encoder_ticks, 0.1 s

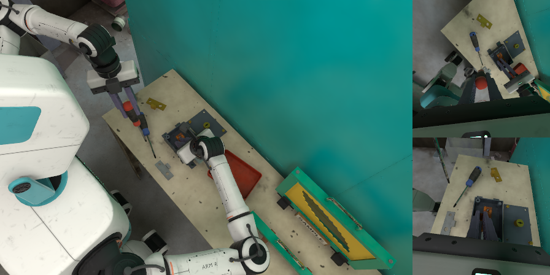R joints 60 35 -75 104 -100 60 -25, 436 8 50, 3 57 -82, 100 -7 -1, 10. L joints 102 51 -81 123 -68 87 132, 347 125 243, -2 -26 -97, 84 -53 12, 28. Torso joints 340. Base. Camera 158 -332 1049, 33 26 -91, 69 -72 4
2732,2447,1193,3227,910,2732,1769,10,3208,2626,1125,3449,1270,3035,3546,28,340,0,0,2048

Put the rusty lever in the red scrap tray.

2748,2460,1205,3248,919,2748,1792,0,3208,2626,1125,3449,1270,3035,3546,0,340,0,0,2048
